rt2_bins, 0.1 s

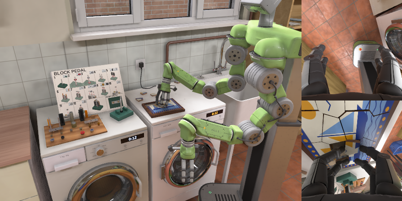R 512 -282 890, 23 34 -91, -44 87 21, 34, tips 18 -24 147, 18 26 147, -18 14 144, -18 -14 144. L 380 257 811, 0 0 -100, 0 -100 0, 126, tips 18 74 147, 18 -74 147, -18 -74 147, -18 74 147. Base. Camera 496 1141 1603, 5 -90 -43, -100 -5 -1

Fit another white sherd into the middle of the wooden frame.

0 128 128 129 128 128 128 176 128 126 128 128 130 128 128 131 128 128 125 128 128 128 128 128 128 128 0 128 128 128 128 128 128 128 128 128 128 128 128 128 128 128
